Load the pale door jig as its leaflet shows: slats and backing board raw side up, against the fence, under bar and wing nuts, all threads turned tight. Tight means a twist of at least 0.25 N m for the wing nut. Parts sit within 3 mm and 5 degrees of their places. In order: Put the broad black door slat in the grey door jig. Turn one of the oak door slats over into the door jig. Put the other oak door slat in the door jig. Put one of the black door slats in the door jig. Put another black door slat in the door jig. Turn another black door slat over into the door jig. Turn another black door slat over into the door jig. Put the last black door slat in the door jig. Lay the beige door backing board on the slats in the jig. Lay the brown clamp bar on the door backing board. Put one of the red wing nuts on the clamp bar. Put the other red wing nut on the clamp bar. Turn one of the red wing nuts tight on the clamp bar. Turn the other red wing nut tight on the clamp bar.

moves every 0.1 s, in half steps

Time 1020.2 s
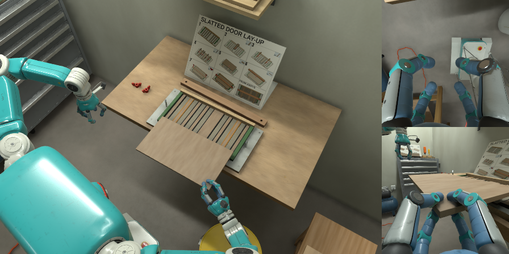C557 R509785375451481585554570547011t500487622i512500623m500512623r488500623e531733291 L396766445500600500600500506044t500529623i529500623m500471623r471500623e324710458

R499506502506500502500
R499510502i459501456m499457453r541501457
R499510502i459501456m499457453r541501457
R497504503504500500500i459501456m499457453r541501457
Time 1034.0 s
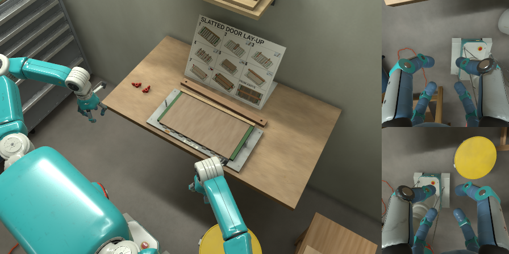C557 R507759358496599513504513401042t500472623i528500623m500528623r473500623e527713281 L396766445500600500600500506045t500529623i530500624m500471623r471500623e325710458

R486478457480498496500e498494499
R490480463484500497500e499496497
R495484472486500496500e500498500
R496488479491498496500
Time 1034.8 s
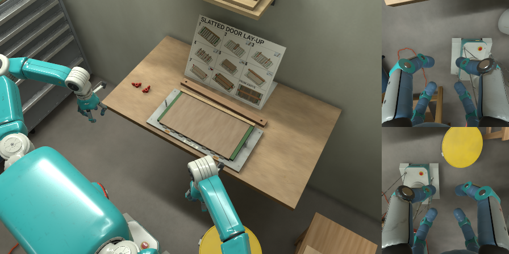C557 R505755349500600500506500400042t500472623i528500623m500528623r473500623e527711281 L396766445500600500600500506045t500529623i530500624m500471623r471500623e325710458

R498518499
R498538499
R501546498
R501542498
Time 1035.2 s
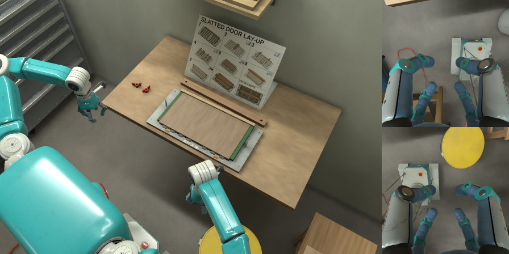C557 R505762349500600500506500400042t500472623i528500623m500528623r473500623e527714281 L396766445500600500600500506045t500529623i530500624m500471623r471500623e325710458

R498524499
hold
R498498499
hold
hold
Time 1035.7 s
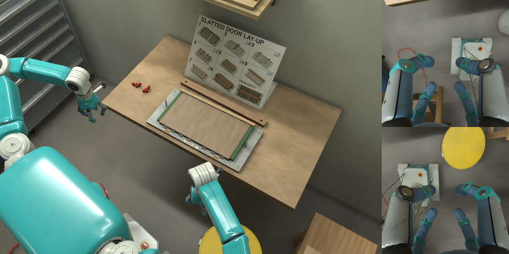C557 R505765350500600500506500400042t500472623i528500623m500528623r473500623e528715281 L396766445500600500600500506045t500529623i530500624m500471623r471500623e325710458

B506500500
B517500500
B528500500
B539500500
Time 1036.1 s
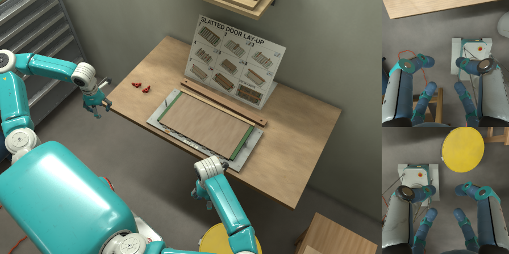C557 R511765356500600500506500400042t500472623i528500623m500528623r473500623e532715286 L402766452500600500600500506045t500529623i530500624m500471623r471500623e329710463

B548500500
B555500500
B560500500
B564500501
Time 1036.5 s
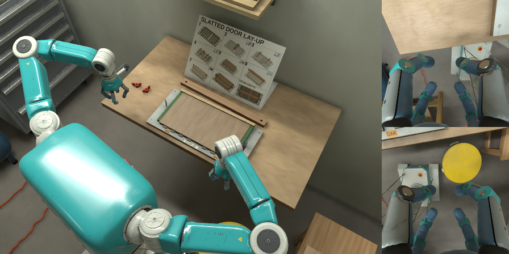C557 R527765375500600500506500400042t500472623i528500623m500528623r473500623e548715303 L419766471500600500600500506045t500529623i530500624m500471623r471500623e345710480

B565500501
B562500501
B558500501
B552500501
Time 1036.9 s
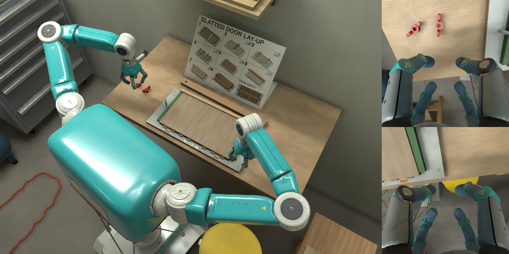C557 R543765392500600500506500400042t500472623i528500623m500528623r473500623e565715323 L434766488500600500600500506045t500529623i530500624m500471623r471500623e363710500

B544500501
B533500501
B520500501
B509500500
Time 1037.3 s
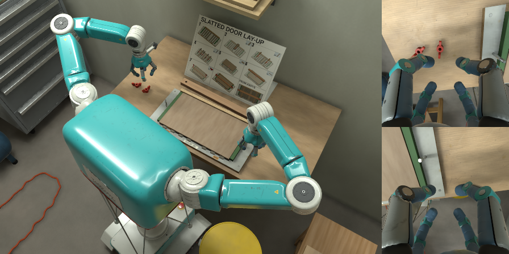C557 R553766404500600500506500400042t500472623i528500623m500528623r473500623e575715334 L444766499500600500600500506045t500529623i530500624m500471623r471500623e372710511

hold
hold
hold
hold
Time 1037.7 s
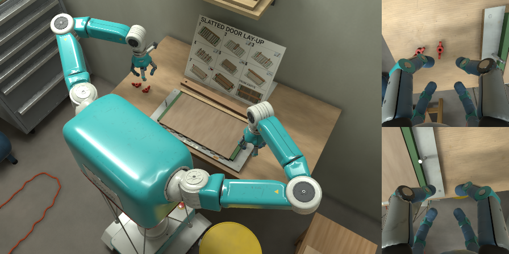C557 R553765404500600500506500400042t500472623i528500623m500528623r473500623e576715335 L444766500500600500600500506045t500529623i530500624m500471623r471500623e373710511

hold
R493500517500510500500t500496500i504500500m500504500r495500500 B500500500
R487502540498522499500t500488500i512500500m500512500r488500500
R481506575496538498500t500489500i511500500m500511500
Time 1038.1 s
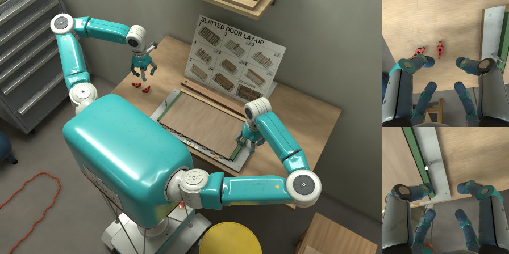C557 R551766410500600499494499400055t500465623i534500623m500534623r466500623e577716341 L444766500500600500600500506045t500529623i530500624m500471623r471500623e373710511

R473508599496552498500
R468512617496560498500
R467514625496564498500
R464512626496566498500
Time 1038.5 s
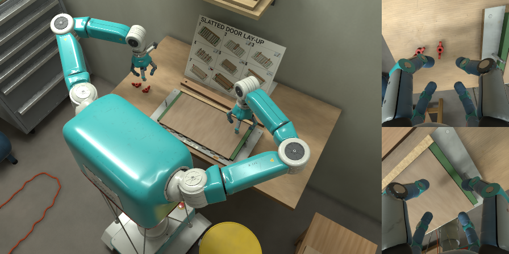C557 R544769436498600495451495413065t500461623i539500623m500539623r461500623e575720368 L444766500500600500600500506045t500529623i530500624m500471623r471500623e373710511

R464512626495568496500
R467512625495568496500e440502620
R467512625496566498500e430502614
R466510620498564499500
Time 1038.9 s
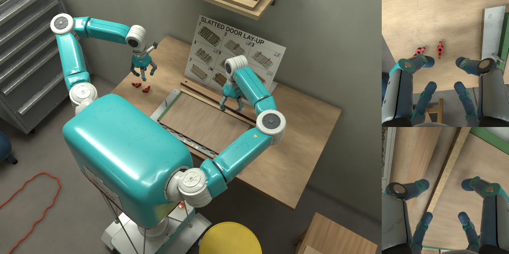C557 R537772460497600491418492443065t500461623i539500623m500539623r461500623e562721396 L444766500500600500600500506045t500529623i530500624m500471623r471500623e373710511

R469512613499560497500
R474518598499552497500
R479528576499542497500
R489530547501526498500
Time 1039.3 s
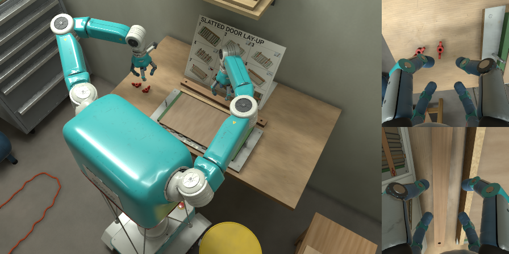C557 R531777481494599490403492479065t500461623i539500623m500539623r461500623e543724414 L444766500500600500600500506045t500529623i530500624m500471623r471500623e373710511

R496526520
R501514503502502501500
hold
R498498499
hold
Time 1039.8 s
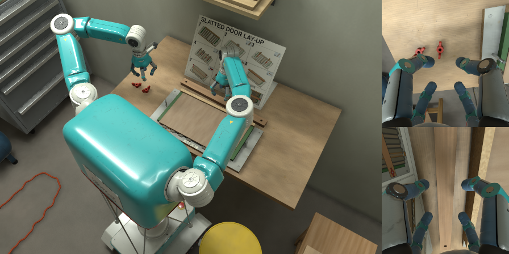C557 R531781484493599491402492484065t500461623i539500623m500539623r461500623e540727416 L444766500500600500600500506045t500529623i530500624m500471623r471500623e373710511

hold
R498502499
R496508500
R494520499
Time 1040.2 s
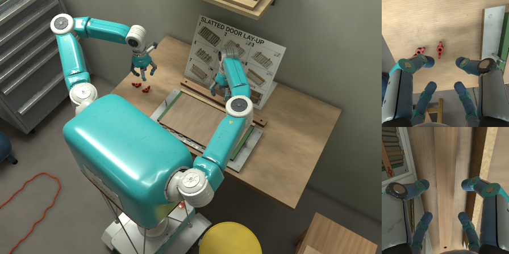C557 R530783484493599491402492484065t500461623i539500623m500539623r461500623e539728417 L444766500500600500600500506045t500529623i530500624m500471623r471500623e373710511

R491530501
R492536499
R494536498501500498500
R494532498
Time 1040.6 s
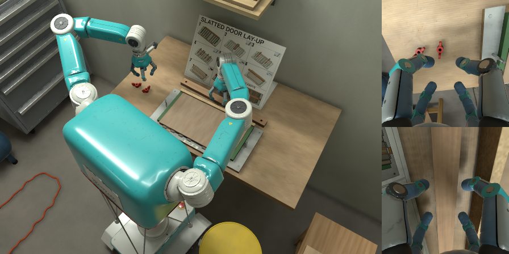C557 R529791484494599491402493484065t500461623i539500623m500539623r461500623e539732417 L444766500500600500600500506045t500529623i530500624m500471623r471500623e373710511

R495524496
R497514497
R501508498
hold
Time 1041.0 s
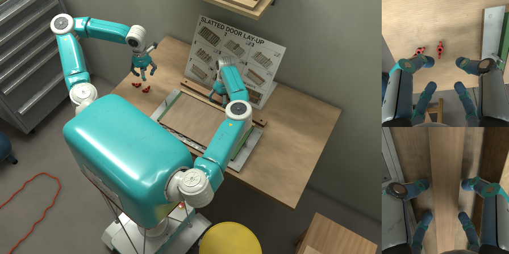C557 R529795484494599491402493484065t500461623i539500623m500539623r461500623e539734417 L444766500500600500600500506045t500529623i530500624m500471623r471500623e373710511

R498498499
hold
hold
Rt500503500i498500500m500497500r502500500 L505496487500498500500
Rt500511500i489500500m500489500r511500500 L514492471500496500500
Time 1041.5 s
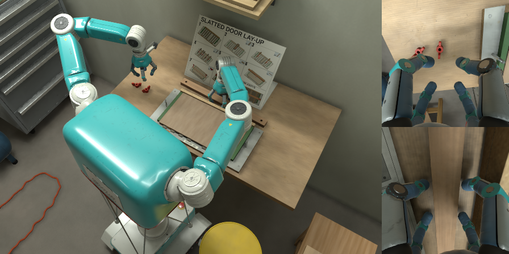C557 R529795484494599491402493484064t500461623i539500623m500539623r461500623e539734417 L445766499500600500600500507045t500529623i530500624m500471623r471500623e373710512

Rt500504499i494500499m500493499r506500499 L526488448500494500500
Rt500514496i480500494m500480494r520500494 L536486431500492500500
Rt500505500i500500501m500499500r505500500 L540486421500490500500
R501492498t500508498i490500498m500489497r511500497 L541484420500490500500
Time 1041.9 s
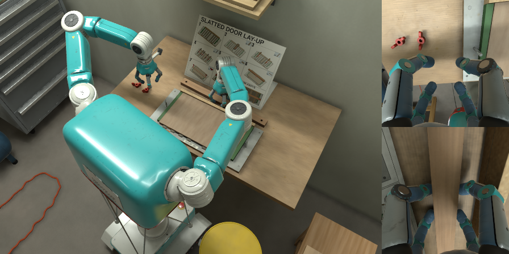C557 R529795484494599491402493484047t500469622i531500622m500530622r469500622e539734417 L451764487500600500599500511045t500529623i530500624m500471623r471500623e386708514

R500476500t500518493i474500489m500473488r526500489 L538486421500490500500e581476499
R500462500t500527486i461500477m500460476r538500477 L537486424498490499500
R497444497t500527486i463500478m500462477 L529488441499492497500
R490434487i464500480m500463479 L518492462
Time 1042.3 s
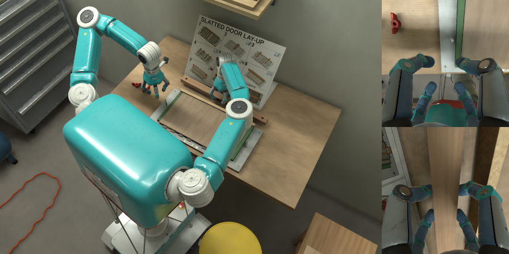C557 R529788484494599491402493484044t500471622i529500622m500529622r470500622e540730417 L460761470500600500598500519045t500529623i530500624m500471623r471500623e402704513

R477428468i465500480 L509494480500498500500
R465430448
R457440432
R450454422501500498500
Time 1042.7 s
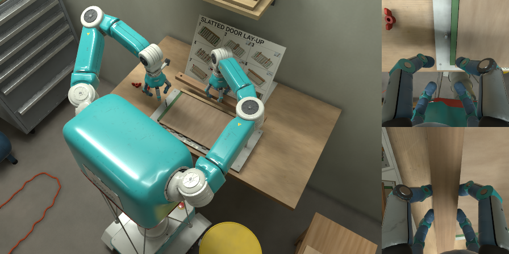C557 R522774474494600492402493483044t500471622i529500622m500529622r470500622e549721410 L461761468500600500598500520045t500529623i530500624m500471623r471500623e405703513

R446472412503498499500
R445486405505496498500
R445496405505496498500
R447500410503498497500
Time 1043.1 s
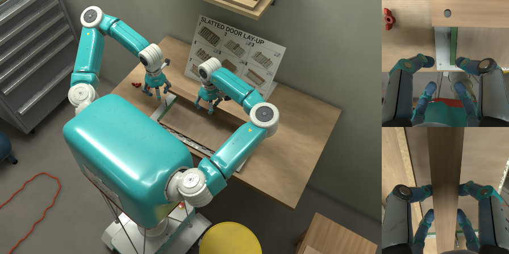C557 R511771454497600495402496481044t500471622i529500622m500529622r470500622e558717400 L461761468500600500598500520045t500529623i530500624m500471623r471500623e405703513

R458506426503498497500
R470510448
R484514471500498500500
R493512491 L498498499
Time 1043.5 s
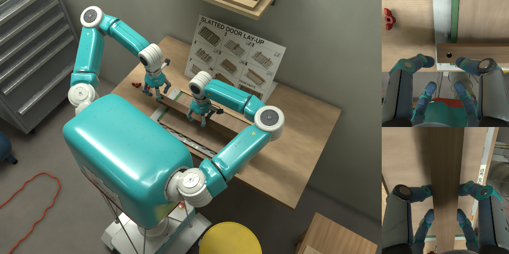C557 R505774442498600497402498480044t500471622i529500622m500529622r470500622e560716397 L461761468500600500598500520045t500529623i530500624m500471623r471500623e405703513

hold
hold
hold
R501498503
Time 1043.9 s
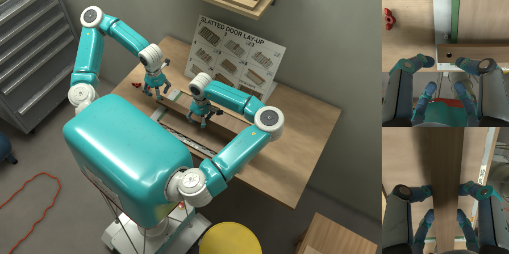C557 R505775442498600497402498480044t500471622i529500622m500529622r470500622e560717397 L461761468500600500598500520045t500529623i530500624m500471623r471500623e405703513

R502498510
R506498518498500499500
R510500524
R508502523499500497500
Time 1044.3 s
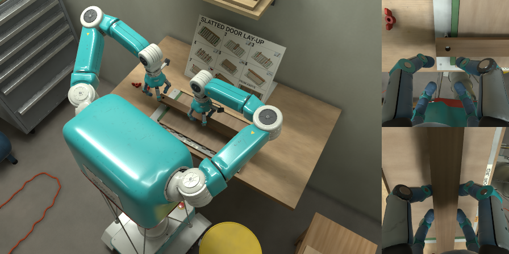C557 R506775446498600496402498480044t500471622i529500622m500529622r470500622e559718398 L461761468500600500598500520045t500529623i530500624m500471623r471500623e405703513

R507502518
R504504510m499464479r538500477
R501506503
R498508499m499464479
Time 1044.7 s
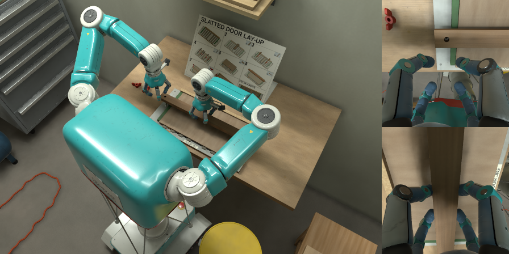C557 R507777449499600496402498480044t500471622i529500622m500529622r471500622e558719400 L461761468500600500598500520045t500529623i530500624m500471623r471500623e405703513

R498508499m499464479
R498510499m499464479
R499514497m499464479
R499520497m499464479
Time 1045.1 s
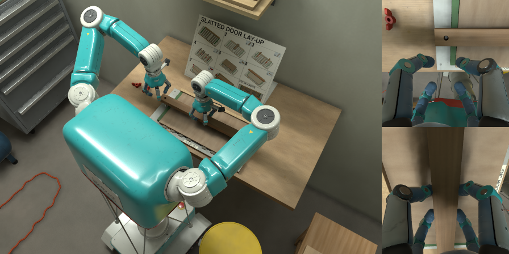C557 R507780449499600496402498480044t500471622i529500622m500529622r471500622e559721400 L461761468500600500598500520045t500529623i530500624m500471623r471500623e405703513

R499522497498498499500m498464479
R498520499m498464479
R498516499500500500500i465501480m498464480
R498510499i465501480m498464480r538501477
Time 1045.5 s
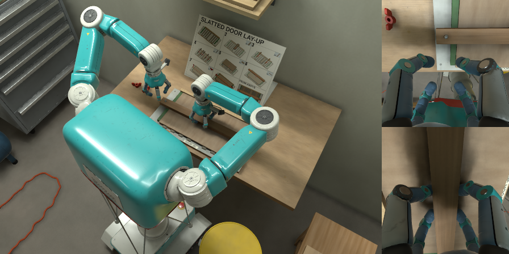C557 R507785449499600495402498479044t500471622i529500622m500529622r471500622e558724401 L461761468500600500598500520045t500529623i530500624m500471623r471500623e405703513

Ri465501480m498464480r538501477
R501498498i465501480m498464480r538501477
Ri465501480m498464480r538501477
Ri465501480m498464480r538501477
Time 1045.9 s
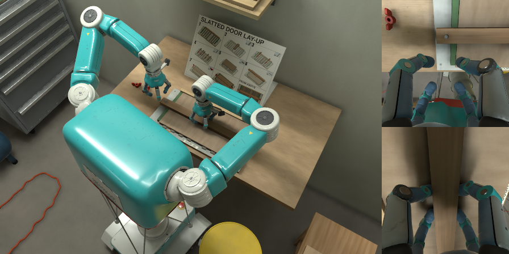C557 R507786449499600495402498479044t500471622i529500622m500529622r471500622e559724400 L461761468500600500598500520045t500529623i530500624m500471623r471500623e405703513

Ri465501480m498464480r538501477
R498498499t500520491i472501487m498471487r530501485 L497498501t500495500i495500500m500504500r504500500
Rt500507498i490500497m499489497r511500497 L489504515500504500500i494500500r505500500
R498496499t500499500i501500500m500501500r499500500 L478514536500508500500t500495500i494500500m500504500r505500500
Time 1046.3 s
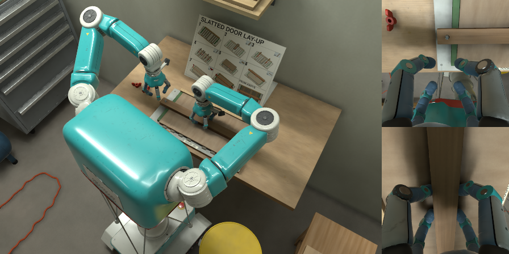C557 R507786449499600495402498479045t500471622i529500622m500529622r470500622e559724401 L460762469500600500598500519039t500526623i527500624m500473623r473500623e403704513

R498496499t500498500i502500500m500502500r498500500 L461528566500512500500t500498500i497500499m500501500r502500500
R498494499t500498500i502500500m500502500r497500500 L446538590500516500500t500490496i486500494m500513495r513500495
R498488499t500497500i503500500m500503500r496500500 L437544602500520500500t500499500i498500500m500502500r502500500
R498480499t500489500i511500500m500511500r489500500 L437546603502520501500t500494498i491500497m500508497r509500497
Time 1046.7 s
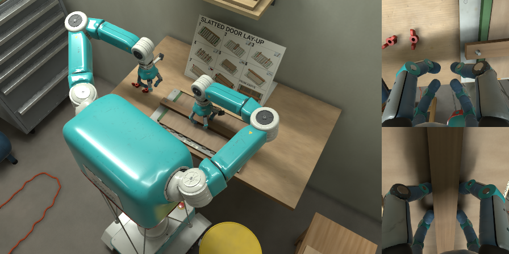C557 R507785449499600495402498479052t500467623i533500622m500532622r466500623e559724401 L450770487500600499600500508024t500519621i518500621m500481621r481500621e383711515

R499460497t500488500i513500500m500513500r489500500 L447550588502516501500t500504502i505500502m500496502r496500502e422516484
R502442494500498500500t500492501i509500501m500509501r493500501 L461550566502512501500t500503501m500497502e451514488
R517436481500484500500t500498501i503500501m500504501 L478540536500508500500
R535444463502468501500 L490530513500504500500i503500501
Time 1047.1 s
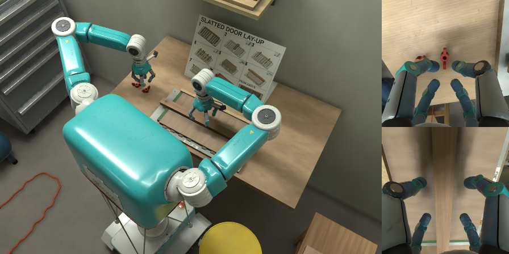C557 R509775447500600495403498474074t500456623i544500623m500544623r457500623e560718398 L441781502500600499600500498030t500522623i521500622m500478623r479500623e371715512

R559460438501448503500m500499500 L497514501
R576476417501430503500
R585484408501422503500
R586486406501420503500
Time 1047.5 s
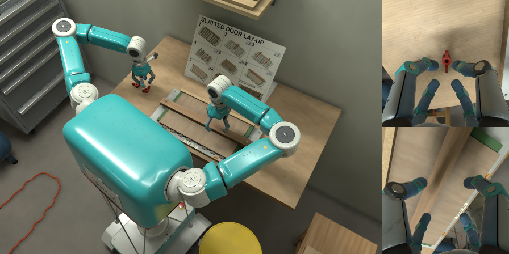C557 R524769432500600498426498433072t500457624i543500623m500543623r457500624e571717378 L441783502500600500600500497031t500523623i523500623m500478623r478500623e370716512

R588486405501420503500
R588484405502420501500
R583486411502422501500
R576488419499428502500
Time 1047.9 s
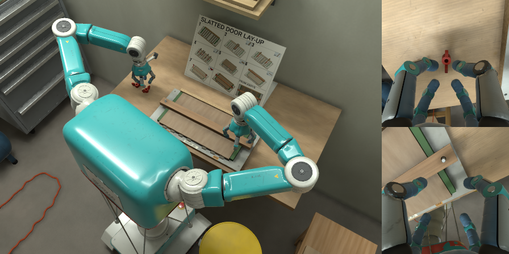C557 R543766412500600500476500403072t500457624i543500623m500543623r457500624e577718348 L441783502500600500600500497031t500523623i523500623m500478623r478500623e370716512

R557490437499446502500
R536492461500464500500
R517494481500482500500
hold
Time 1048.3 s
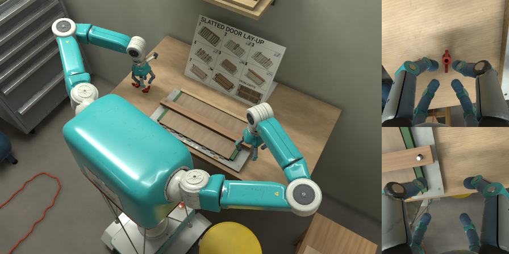C557 R552765402500600500505500400072t500457624i543500623m500543623r457500624e576717334 L441783502500600500600500497031t500523623i523500623m500478623r478500623e370716512

hold
hold
L501506498
L499516497501502498500
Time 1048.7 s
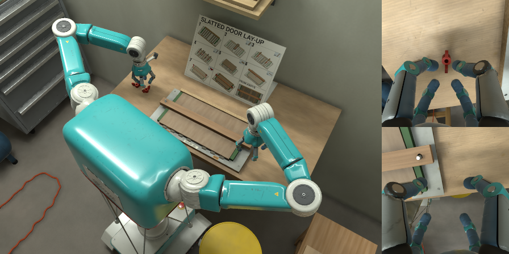C557 R552765402500600500505500400072t500457624i543500623m500543623r457500624e576717334 L441783502500600500600500497031t500523623i523500623m500478623r478500623e371716512

L499528497
L499538497500502500500
L499540497502502501500
L499538497
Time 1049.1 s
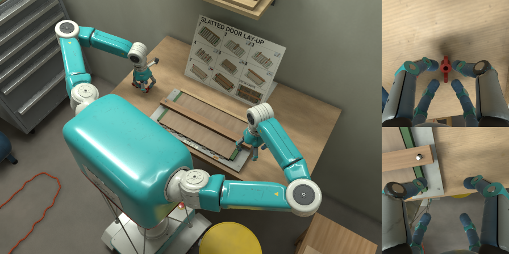C557 R552765402500600500505500400072t500457624i543500623m500543623r457500624e576717334 L441791502500600500600500496031t500523623i523500623m500478623r478500623e372720514

L501530498
L500522500
L498514499
L498508499
